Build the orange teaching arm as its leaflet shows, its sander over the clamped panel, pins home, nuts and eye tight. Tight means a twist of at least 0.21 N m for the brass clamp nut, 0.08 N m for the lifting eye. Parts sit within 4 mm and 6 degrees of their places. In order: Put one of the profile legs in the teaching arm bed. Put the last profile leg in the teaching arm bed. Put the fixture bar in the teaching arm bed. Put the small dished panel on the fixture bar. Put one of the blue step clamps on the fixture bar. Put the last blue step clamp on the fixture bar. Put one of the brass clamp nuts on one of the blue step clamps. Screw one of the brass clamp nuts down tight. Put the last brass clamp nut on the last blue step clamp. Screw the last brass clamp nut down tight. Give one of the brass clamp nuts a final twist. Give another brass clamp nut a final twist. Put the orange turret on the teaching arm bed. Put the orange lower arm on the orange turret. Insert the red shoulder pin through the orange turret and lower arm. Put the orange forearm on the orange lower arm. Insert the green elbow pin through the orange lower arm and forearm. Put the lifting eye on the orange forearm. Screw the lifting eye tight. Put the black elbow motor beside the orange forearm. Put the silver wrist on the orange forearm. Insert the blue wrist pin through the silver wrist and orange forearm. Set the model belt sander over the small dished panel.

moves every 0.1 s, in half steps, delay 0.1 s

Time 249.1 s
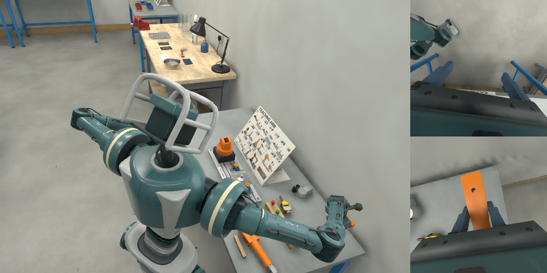C538 R661772434538592512531499405040e601697368 L443764515500600500483500599110e375683499

B503506500
B505510500
B507514500
B509518499
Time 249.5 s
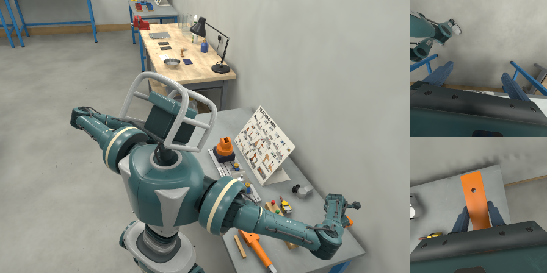C538 R660772437538592512531500405040e600697370 L442764517500600500483500599110e374683501

B512522499
B513525499
B514528499
B516531499
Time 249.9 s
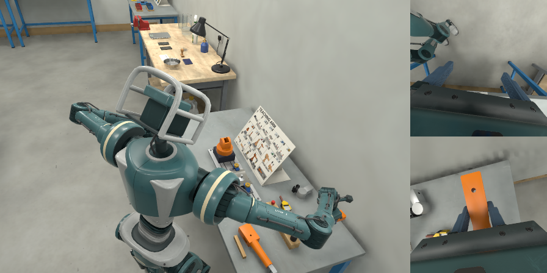C538 R655773446538592512531500405040e595697379 L437764527500600500483500599110e369683510

B517533499
B519536499
B519538498
B520538498
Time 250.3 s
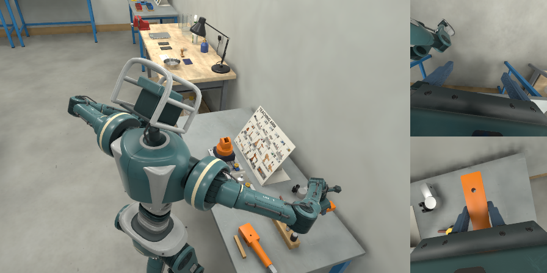C538 R647773459538592512530500405040e588697392 L430764541500600500484500599110e362683524

B520539499
B521540499
B520540499
B520539498
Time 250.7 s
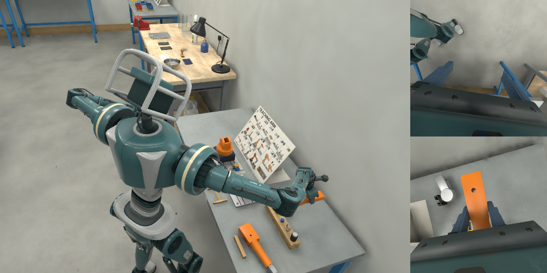C538 R639773475538592511530500405040e579697408 L422764558500600500484500599110e354683541

B520538499
B519537499
B518536499
B517533498
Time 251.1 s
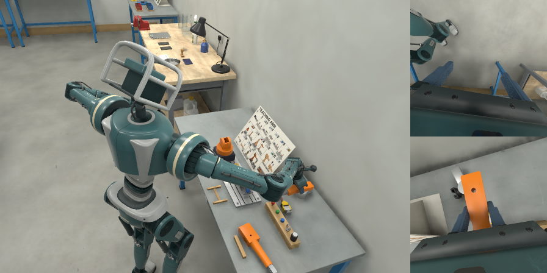C538 R630773490538592511530499404040e570697423 L414764574500600500485500599110e346683557

B516531499
B514528499
B513525499
B511521499
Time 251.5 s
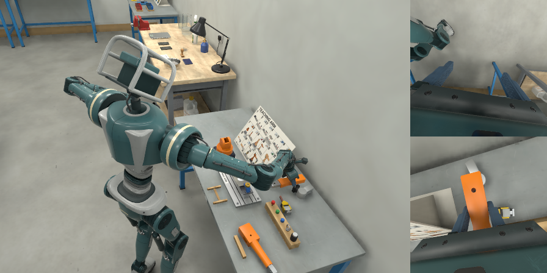C538 R624772502538592511529499404040e563697436 L407764586500600500485500599110e339683571

B509517500
B507513500
B505509500
B503505499
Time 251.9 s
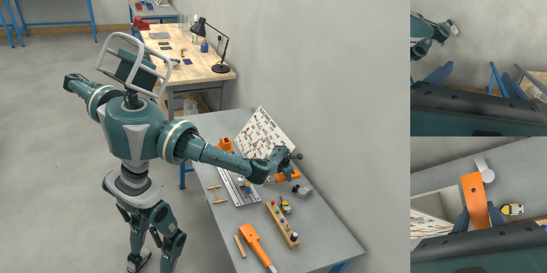C538 R620772509538592511529499404040e559697444 L404764594500600500485500599110e335683579

hold
hold
hold
hold
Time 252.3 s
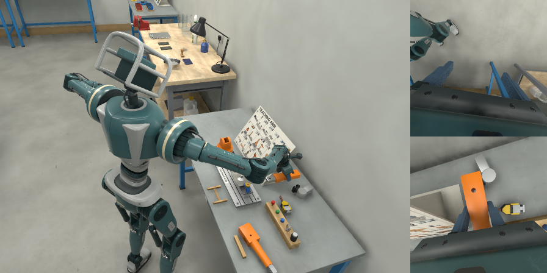C538 R620772509538592511529500404040e559697444 L404764594500600500485500599110e335683580

hold
R483492505501502499500
R466488510504506499500
R450482517509516497500
R444480520514528498500
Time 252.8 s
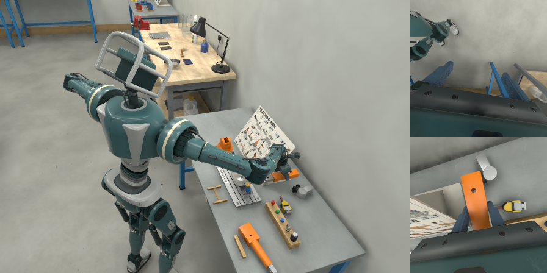C538 R617772510539591512527501404040e558696443 L404764594500600500485500599110e335683580

R441480522523538498500
R441482520526546498500
R443482521530548497500
R444480520533548497500
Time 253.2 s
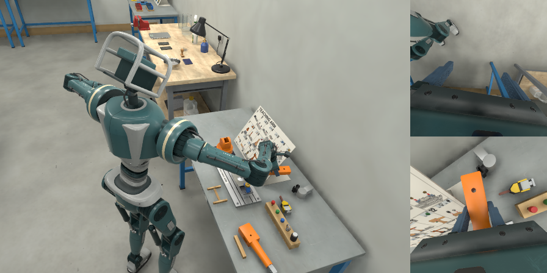C538 R605768514545588513502514401040e558695439 L404764594500600500485500599110e335683580

R444480520534550498500
R441480522534550498500
R440480527537550498500
R440478529540552498500
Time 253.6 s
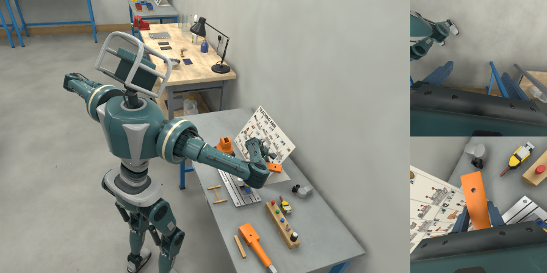C538 R594764518553584516469536412040e557696438 L404764594500600500485500599110e335683580

R441478531542552498500
R441476534545550498500
R441478536545550498500
R444476539548550499500
